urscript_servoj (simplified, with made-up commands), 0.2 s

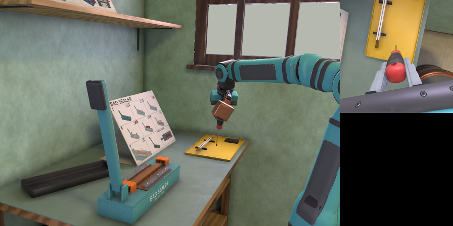R joints 22 -18 114 -12 65 -148, 493 -221 1003, 24 -29 -93, -78 -62 0, 31. Camera -184 1004 1305, 61 -77 -21, -78 -63 3
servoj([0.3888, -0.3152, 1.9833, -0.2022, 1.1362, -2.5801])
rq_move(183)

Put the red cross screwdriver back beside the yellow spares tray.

servoj([0.4538, -0.2517, 1.9643, -0.2988, 1.0667, -2.4190])
rq_move(205)
